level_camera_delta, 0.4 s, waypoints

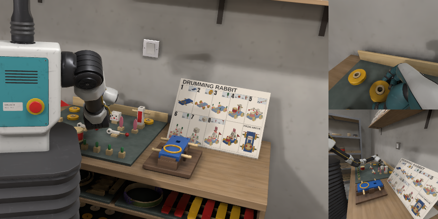R -322 662 1820, -63 76 14, 21 0 98, 35, tips 15 12 125, 15 80 126, 7 43 74, -10 40 66, -22 39 60. Base. Camera 690, 3 32 95, 100 -9 0

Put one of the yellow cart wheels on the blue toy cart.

R500500500500500500483t501522496i501481496m500500496r500500496l501500497 B500500500
